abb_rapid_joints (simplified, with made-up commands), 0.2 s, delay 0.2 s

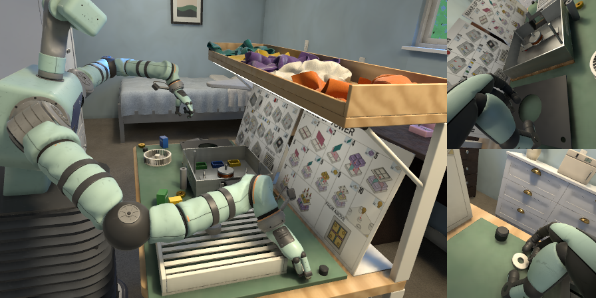R joints 49 56 -26 77 52 -103 148, 639 -486 10, 41 0 -91, 0 -100 0, 21, tips 14 16 90, 14 62 91, 5 37 63. L joints 57 93 -38 114 122 -63 2, 498 285 146, 1 0 -100, -64 77 0, 19, tips 14 -17 90, 14 -61 92, 5 -36 62. Torso joints 158. Base. Camera 296 -978 521, 27 89 -37, 96 -27 4
T_ROB_R: MoveAbsJ [48.7,55.9,-25.7,77.5,51.8,-103.0,147.6], v10, fine, tool0;
T_ROB_R: g_MoveTo 20.8;
T_ROB_R: Set_thumb [14.1,16.0,90.4];
T_ROB_R: Set_index [13.6,62.1,91.2];
T_ROB_R: Set_middle [5.4,36.9,62.6];
T_ROB_L: MoveAbsJ [56.9,92.7,-37.7,114.2,121.9,-63.1,2.4], v10, fine, tool0;
T_ROB_L: g_MoveTo 19.0;
T_ROB_L: Set_thumb [13.7,-17.2,90.3];
T_ROB_L: Set_index [13.7,-61.3,91.6];
T_ROB_L: Set_middle [5.3,-36.4,62.0];
Set_torso [158.3];
Set_base [0.0,0.0,0.0];

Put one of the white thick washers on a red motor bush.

T_ROB_R: MoveAbsJ [48.7,55.9,-25.8,77.4,51.7,-102.8,147.6], v10, fine, tool0;
T_ROB_R: g_MoveTo 11.3;
T_ROB_R: Set_thumb [14.4,21.8,90.2];
T_ROB_R: Set_index [14.3,53.3,91.2];
T_ROB_R: Set_middle [5.5,36.9,62.7];
T_ROB_L: MoveAbsJ [57.0,92.6,-37.7,114.1,121.9,-63.2,2.5], v10, fine, tool0;
T_ROB_L: g_MoveTo 19.4;
T_ROB_L: Set_thumb [13.8,-17.2,90.3];
T_ROB_L: Set_index [13.3,-61.3,91.6];
T_ROB_L: Set_middle [5.3,-36.5,61.8];
Set_base [0.0,0.1,0.0];
